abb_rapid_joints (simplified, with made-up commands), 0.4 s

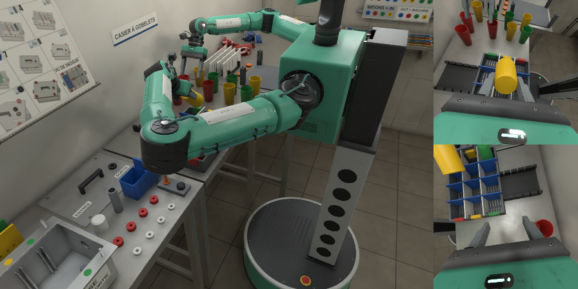R joints 91 35 -86 92 -69 69 -38, 621 -53 1041, -4 53 -85, 100 5 -1, 74. L joints 108 66 -103 121 -52 52 -44, 486 172 1078, 3 -72 -69, -100 -5 1, 48. Torso joints 618. Base. Camera -105 993 1618, 40 -68 -61, -88 -48 -4
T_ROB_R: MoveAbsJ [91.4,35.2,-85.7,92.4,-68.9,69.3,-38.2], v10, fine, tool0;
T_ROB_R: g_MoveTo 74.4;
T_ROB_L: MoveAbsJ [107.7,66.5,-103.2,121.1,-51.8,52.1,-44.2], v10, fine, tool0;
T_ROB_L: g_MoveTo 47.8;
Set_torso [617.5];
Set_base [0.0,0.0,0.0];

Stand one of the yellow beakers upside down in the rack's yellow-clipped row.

T_ROB_R: MoveAbsJ [96.2,24.9,-93.0,80.7,-76.2,79.7,-38.0], v150, fine, tool0;
T_ROB_L: MoveAbsJ [114.0,64.2,-105.9,120.7,-61.5,66.2,-35.7], v150, fine, tool0;
T_ROB_L: g_MoveTo 37.9;
Set_base [0.0,-0.1,0.0];
